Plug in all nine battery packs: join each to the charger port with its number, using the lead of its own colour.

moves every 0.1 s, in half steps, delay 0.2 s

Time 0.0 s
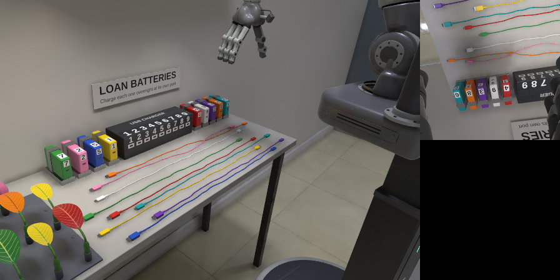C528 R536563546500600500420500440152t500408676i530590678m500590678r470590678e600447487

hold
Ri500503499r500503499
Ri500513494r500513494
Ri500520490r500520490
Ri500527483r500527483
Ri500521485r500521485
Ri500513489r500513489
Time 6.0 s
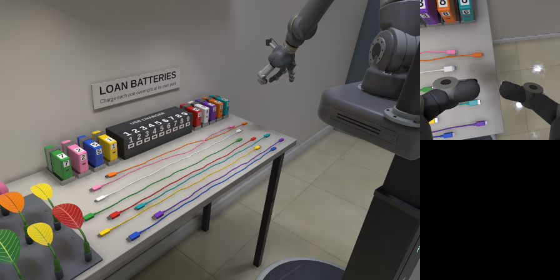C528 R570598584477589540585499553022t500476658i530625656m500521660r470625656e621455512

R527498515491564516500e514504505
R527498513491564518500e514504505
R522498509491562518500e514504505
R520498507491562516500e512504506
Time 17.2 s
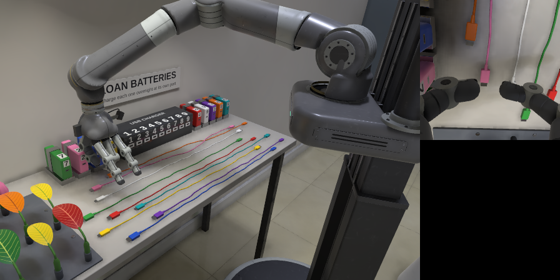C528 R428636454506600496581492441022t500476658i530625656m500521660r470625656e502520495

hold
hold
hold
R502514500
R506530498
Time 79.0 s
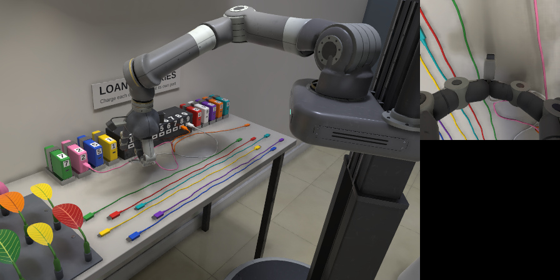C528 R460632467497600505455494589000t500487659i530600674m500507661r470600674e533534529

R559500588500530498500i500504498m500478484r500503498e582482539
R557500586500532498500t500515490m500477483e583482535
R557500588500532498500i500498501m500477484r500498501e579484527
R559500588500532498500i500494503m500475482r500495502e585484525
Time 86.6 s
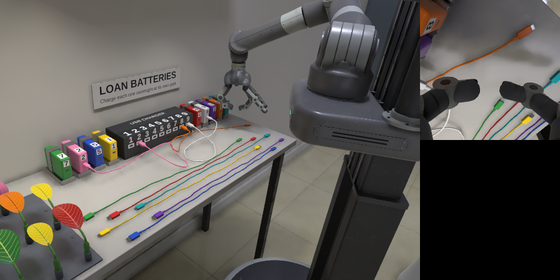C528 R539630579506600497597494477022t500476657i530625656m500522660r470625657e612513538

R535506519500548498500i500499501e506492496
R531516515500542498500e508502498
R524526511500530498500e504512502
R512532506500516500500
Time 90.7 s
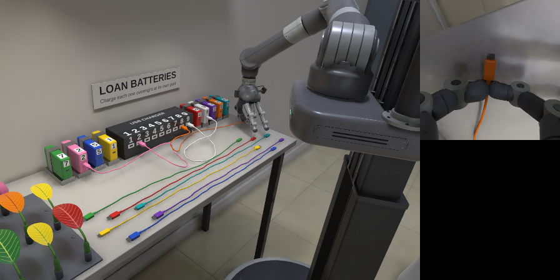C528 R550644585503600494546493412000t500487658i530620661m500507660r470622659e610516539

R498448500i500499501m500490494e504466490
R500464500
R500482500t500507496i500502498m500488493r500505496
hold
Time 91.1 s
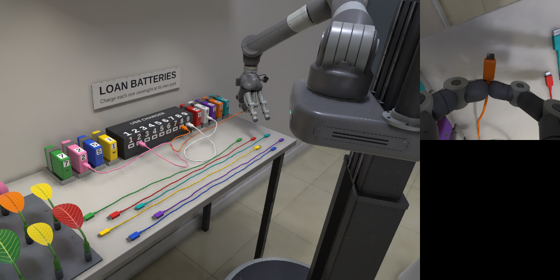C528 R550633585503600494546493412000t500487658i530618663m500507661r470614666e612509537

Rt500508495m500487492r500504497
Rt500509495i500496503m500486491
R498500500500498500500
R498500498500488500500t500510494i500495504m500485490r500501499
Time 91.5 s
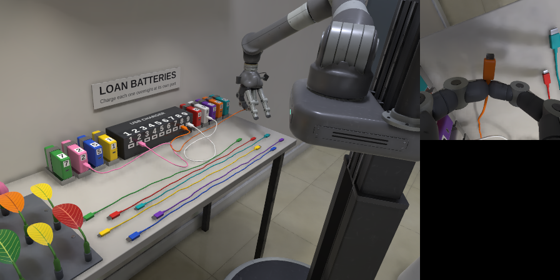C528 R550632585503600494546493412000t500487658i530618663m500507661r470616665e612509537

R496500498500474500500
R494500496500460502500m500483489
R490500494500448502500e512518502
R490500494498440502500t500511493m500482488r500502499e510524504
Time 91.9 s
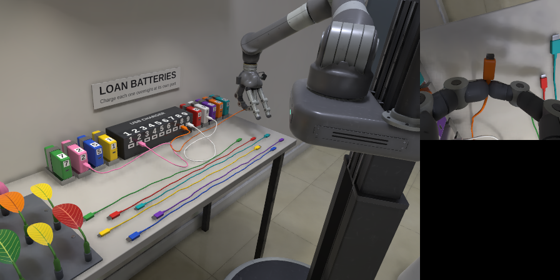C528 R549632585504600494562493422000t500487658i530613667m500507661r470615666e612510537

R490500496498438502500e508524504
R490500496500438502500t500512492m500481487r500501499e512524502
R490500494500438502500e510522502
R488500494498438502500t500513492i500499500m500479486r500498502e508522502
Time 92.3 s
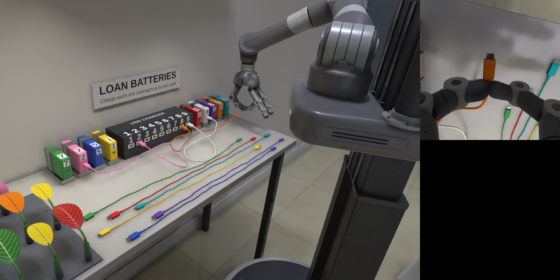C528 R547632584505600496591494459000t500487658i530612667m500507661r470616665e615515537

R488500494498436502500t500514491m500479485r500497502e508522502
R488502494498436500500i500498501m500478484e506524502
R488500494500438500500t500515491i500495503m500477484e506524502
R488500494498438502500t500515490m500477483r500497502
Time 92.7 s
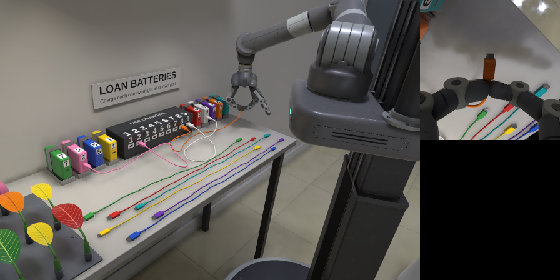C528 R544632583506600497600495507000t500487658i530611667m500507661r470613667e616520538

R490500496498438500500t500516490m500476482r500496502
R488502496498438500500
R482506499498440500500t500516489i500498501m500474481r500496502e498532504
R476522507498452500500t500517488i500498501m500473480r500496503
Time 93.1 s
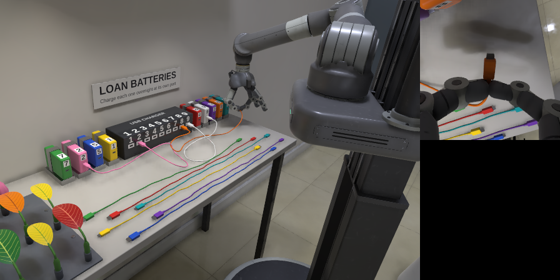C528 R542632582506600498585495552000t500487659i530607670m500507661r470608669e617524538

R471540517500464500500
R471542519500480500500t500518488i500498501m500472479r500496502
R479534515
R488518508t500519487i500498502m500471477
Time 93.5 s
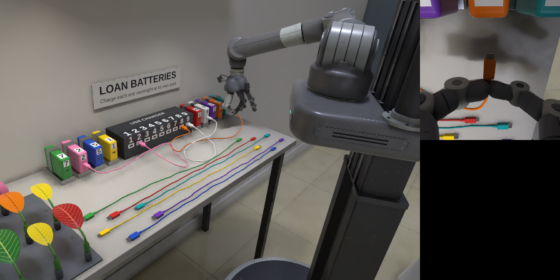C528 R536639585507600499567496574000t500487659i530605671m500507661r470604672e612534541

hold
Rt500520486i500497501m500470476r500499501
Ri500498500m500469475r500498501
R500498502t500520485i500498501m500468474
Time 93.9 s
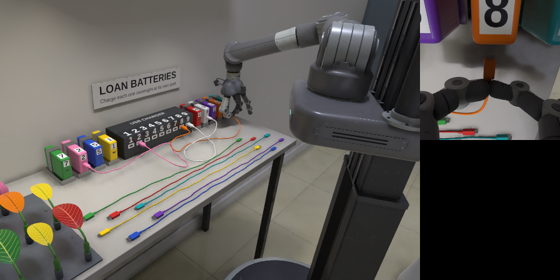C528 R534642586507600499567496574000t500488659i530602673m500507661r470602672e609535541

R492498508
R485498515500498500500t500521485i500498501m500467473r500499501
R484500513
R490500508t500522484i500498501m500466472r500498501
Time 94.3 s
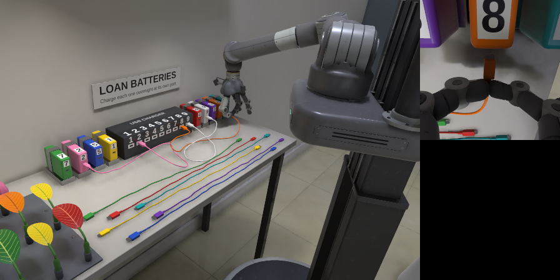C528 R533641587507600499566496575000t500488659i530600674m500507661r470600673e607536542

R492498506t500523483m500466470r500497501
R492498506
R490498508502502500500t500523482i500498501m500464469
R492498510502504500500
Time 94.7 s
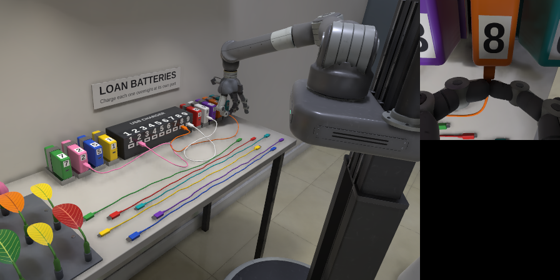C528 R531641589507600499566496575000t500488659i530599675m500507662r470597675e605536542

R490496512500506502500t500524481i500498501m500463467r500499501e490506502
R489494514500508502500e490506502
R489494514t500525480i500498501r500498501e490504502
R492498510502504500500
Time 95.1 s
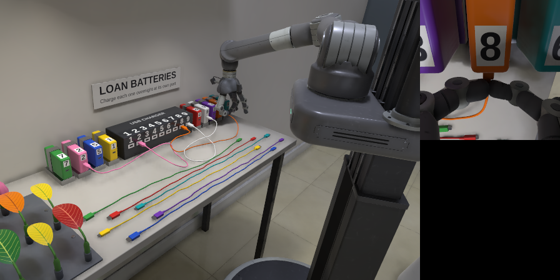C528 R530641590506600499569496572000t500488659i530597675m500507662r470597675e604537542

hold
hold
R490498510500506500500
R490498512500508500500
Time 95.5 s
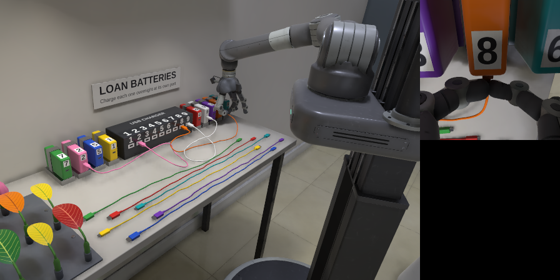C528 R530641591507600499570496571000t500488659i530596676m500507662r470595676e603537542

R488496512
R488496512502504502500
hold
hold
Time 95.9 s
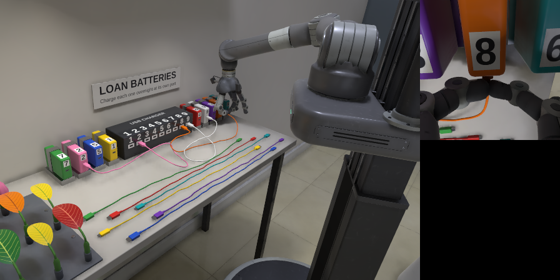C528 R530641591507600499571496570000t500488659i530596676m500507662r470595676e603537543

R492498508
R496498504502498502500
R500498502500496500500
R502498498500498500500
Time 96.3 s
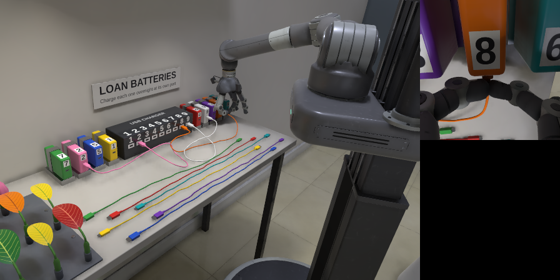C528 R530641590507600499571496570000t500488659i530596676m500507662r470595676e603537543

R502498498
R504498500
hold
hold
R502498502t500522482i500502499m500467470r500502499
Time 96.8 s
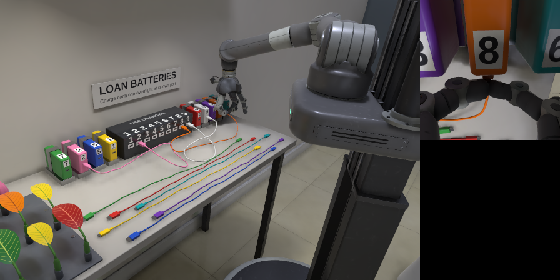C528 R530641590507600499570496572000t500488659i530596676m500507662r470595676e604536542

Rt500510492i500513493m500484485r500514493
R500498502t500494497i500520488m500506496r500524486
R502496502t500489499i500520487m500515498r500521486
R506480496t500487500i500517488m500517500r500516487
R511462486i500511491m500512502r500505496
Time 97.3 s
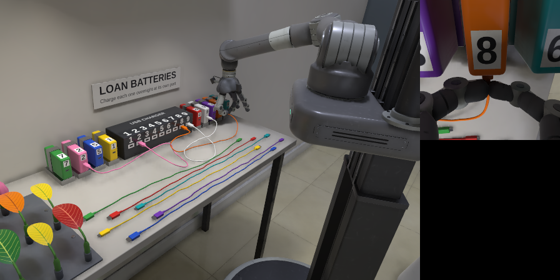C528 R530641591507600499570496571004t500484657i530613666m500511658r470617664e604536542

R517448471500510500500t500497500m500504501r500507494e534460491
R520448459500524500500r500505496
R516466453500536500500m500499500r500504497
R508488448500544500500
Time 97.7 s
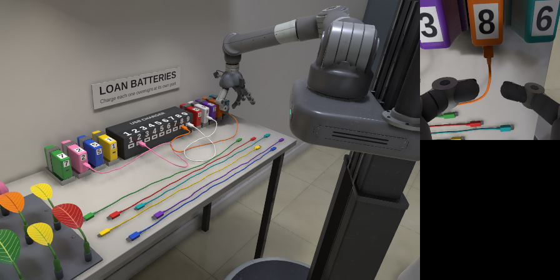C528 R534631585506600500576495565023t500476658i530624657m500523660r470623659e610528541

R506500448500546500500e514468491
R506500450500548500500e512472492
R508500448500548500500e508468492
R506500448500546500500e506466492
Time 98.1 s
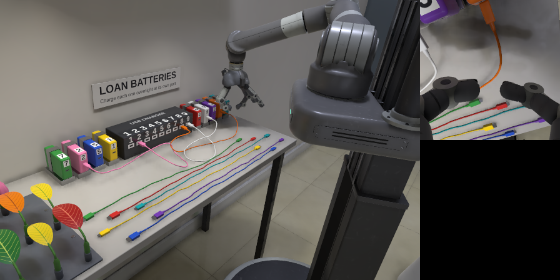C528 R535629574506600499594495535022t500476658i530624657m500522660r470624657e614519539

R504498448502546498500e502466492
R506500448502548498500e500468492
R506500448500548500500
R506498450500546500500
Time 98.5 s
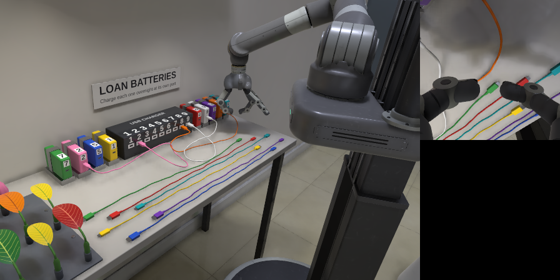C528 R537629562506600498600494499022t500476658i530624657m500522660r470625657e614512537

R506500450500546498500
R504502450500546498500e494468492
R504506450500544498500e496478494
R506512456500540498500e492486498
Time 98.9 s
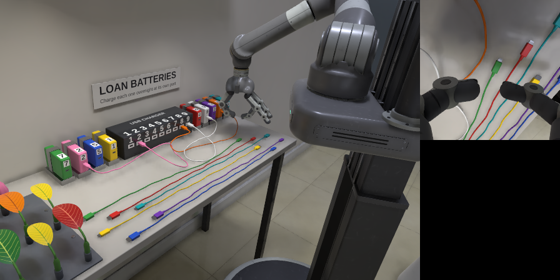C528 R538630551505600497593494463022t500476658i530624657m500522660r470625657e613504535

R503526470500528498500
R501534484500516500500
R502524492
hold
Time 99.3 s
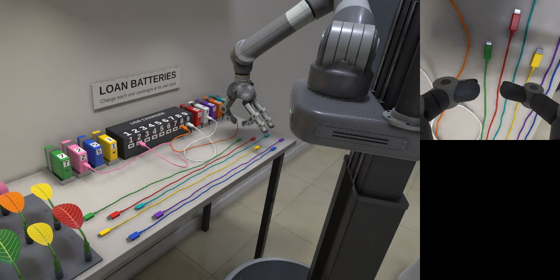C528 R539635544506600496582493443022t500476658i530624657m500522660r470625657e611503535

hold
hold
R498514502500502500500
R498530500
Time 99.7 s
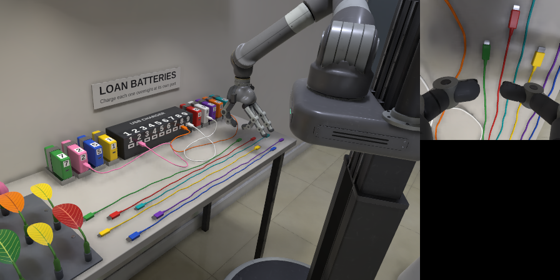C528 R539636544505600496582493443022t500476658i530624657m500522660r470625657e611504535

R498546500500504500500e492534512
R500552500e493544514
R500550500500502500500e494538512
R500542498e492534510
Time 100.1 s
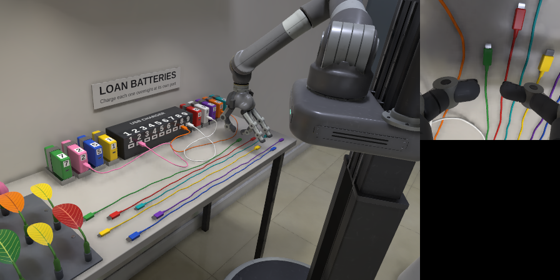C528 R539645544505600496580493441022t500476658i530624657m500522660r470625657e609511538

R500532498e494524506
R500522500e496516504
R500512500e498510502
R500504500e496506502
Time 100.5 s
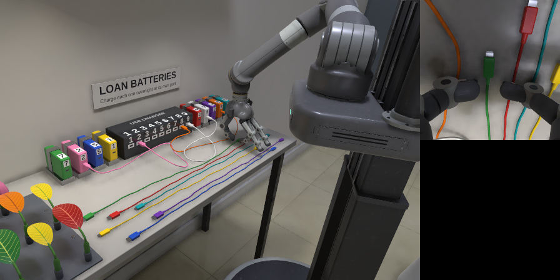C528 R539652544505600496580493441022t500476658i530624657m500522660r470625657e608516539

hold
hold
Rt500503501m500496500
Rt500504501m500495500
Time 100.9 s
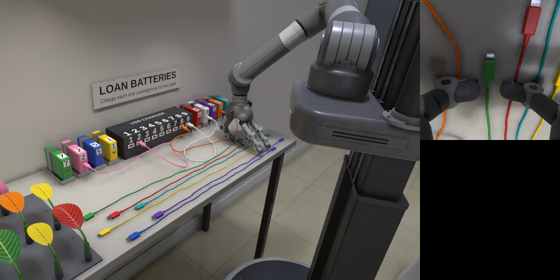C528 R539653544505600496580493441022t500476657i530624657m500522660r470625657e607517540

Rm500495500
Rt500504500m500495500
Rt500503500m500495500
Rt500503500m500495500
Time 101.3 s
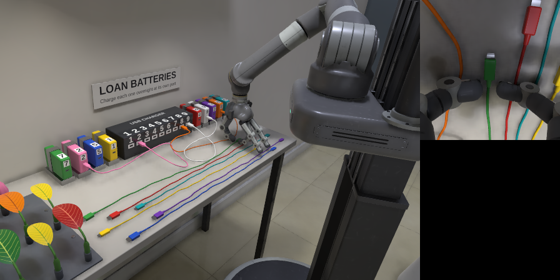C528 R538653544505600496580493441013t500480658i530624657m500516660r470625657e608517540

Rt500504500m500495500
Rt500504500m500495500
Rt500504500m500495500
Rt500504500m500495500
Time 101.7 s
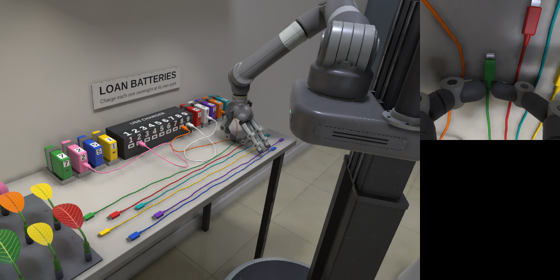C528 R539653544505600496580493441003t500484658i530624657m500510660r470625657e607517540

R500498500t500504500m500495500
R500488500t500503499i500500501m500494497r500499501
R500474500t500503498i500497503m500494496r500497503
R500456500t500504497i500495504m500492495r500495504e508468490
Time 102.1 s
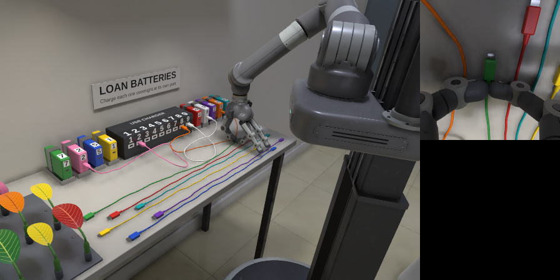C528 R539652544505600496580493441000t500486659i530625657m500507661r470624657e608516540

R500444500t500505497i500494505r500495504e510464488
R500438500i500495504m500491495r500496503e511454484
R500438500t500506497i500496503m500490494r500496503e509456484
R500450500
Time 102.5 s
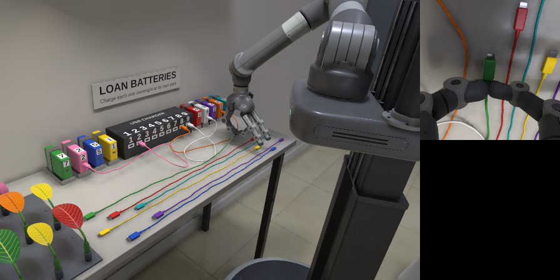C528 R539640544505600496580494441000t500486658i530619662m500507661r470619661e610507537

R500464500t500507496i500497502m500489493r500497503
R500482500
Ri500498502m500488492r500497502
Rt500508495m500487492r500502498
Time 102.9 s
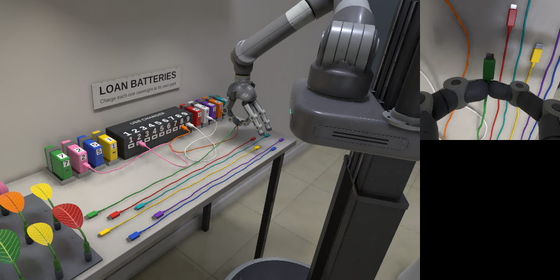C528 R539632544505600496580493441000t500487658i530615664m500507661r470616664e611501534

Ri500498502m500486491r500502498
R498500498t500509495r500498501
R485500487500496500500t500509494m500485490
R471500471500490500500t500510494m500484490r500496503
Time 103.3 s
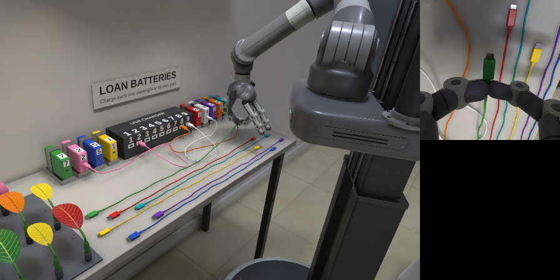C528 R538632544505600496580493441000t500487658i530613666m500507661r470616664e611501534

R454500454500482500500e462506511
R440500440500476500500t500511493m500483488r500497502e448508514
R431500433498474500500e437508514
R427500429498474502500t500512492i500499500m500481487e428510513
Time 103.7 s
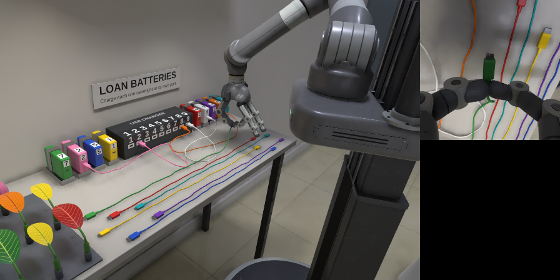C528 R529632534506600496587493451000t500487658i530613667m500506661r470612667e603502537

R427500427500472502500e428514513
R427498429500472502500t500513492i500498501m500480486r500498501e424514509
R427500429498472500500i500497502m500479486e422514507
R427500429498472500500e414516501
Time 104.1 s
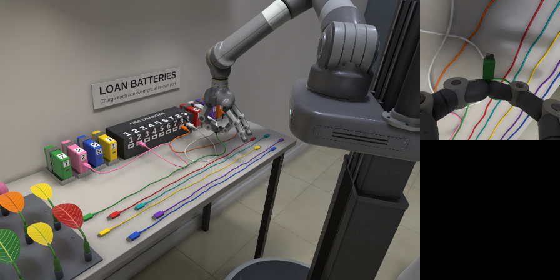C528 R513632519506600497595494471000t500487658i530611667m500506661r470609668e586504539

R425500429498474502500t500514491i500497502m500478484r500499501e416516497
R425500427498474502500t500515490i500497502m500477483r500499501e416518493
R427498427498472502500e416520489
R427498429500472502500t500516490i500498501m500476482r500498501e417518485
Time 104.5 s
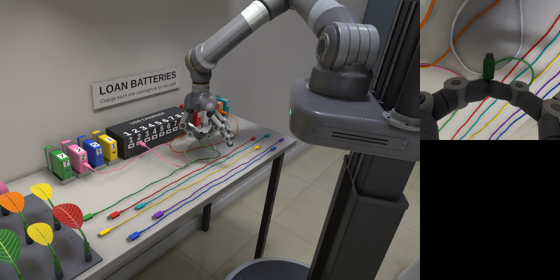C528 R497632502506600497599494491000t500487659i530608669m500506661r470608669e567508539

R427500429500472502500e415522479
R427500429498474500500t500516489i500498501m500474481r500498501e415526475
R427500429498474500500e417526471
R427500429498472502500t500517488i500498501m500473479r500498501e421524467
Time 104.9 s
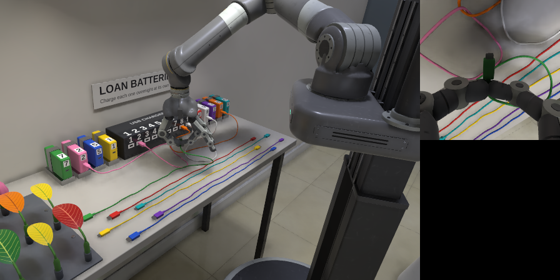C528 R481632487507600498599494513000t500487659i530606671m500507661r470606671e548512534

R427500429498472502500e422522461
R427498429498474502500t500518487i500498501m500472478r500498501e424524457
R427498429500474502500e428524455
R427500429500472502500t500519487i500498501m500470477r500498501e430526451
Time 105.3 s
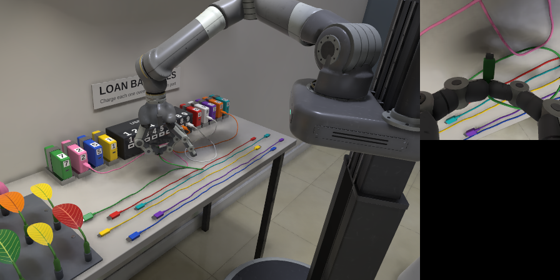C528 R464632471507600498594494533000t500487659i530604672m500507661r470604671e530518525

R427500429498472502500e432530447
R425500427498472502500t500520486i500498501m500469475r500498501e434528440
R427500429498474502500e438532438
R427500429498474502500t500521485i500498501m500468474r500498501e441530434
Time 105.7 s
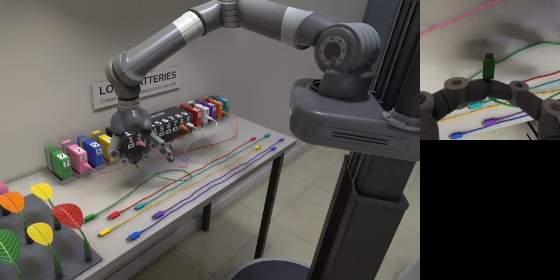C528 R448632455507600499585495553000t500487659i530602672m500506662r470602672e514524513

R427500431498472502500i500498501m500467473r500498502e443528428
R425502435500474502500t500522484i500498501m500467472r500497502e445534422
R424512457500480502500e455542430
R425522485500484502500t500523483i500498501m500466470
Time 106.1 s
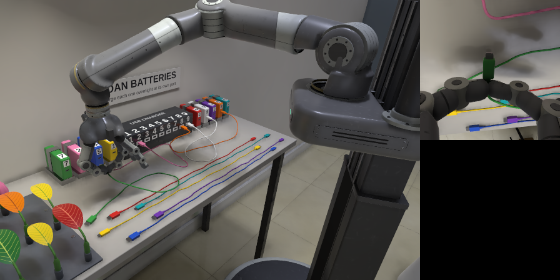C528 R432632439508600499572495569000t500487659i530600673m500506662r470600674e501531496

R437530514
R449532532500498502500t500524482i500497501m500465469r500498501
R461530536
R471522527i500498501m500464467r500497501
